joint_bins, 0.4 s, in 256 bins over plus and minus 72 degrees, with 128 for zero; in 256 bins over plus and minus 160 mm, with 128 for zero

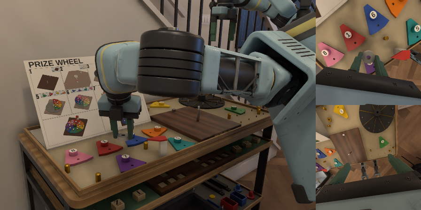R joints 150 21 -83 83 -62 109 -111, 473 -87 347, -1 0 -100, 0 -100 0, 110. L joints 59 104 -36 119 105 -67 -30, 386 461 86, 15 -18 -97, -75 -66 1, 34. Torso joints 367. Base. Camera -234 851 408, 73 -61 -30, -64 -77 2

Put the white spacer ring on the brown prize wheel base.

127 134 123 119 123 129 111 255 136 90 148 143 108 91 163 51 128 128 128 128
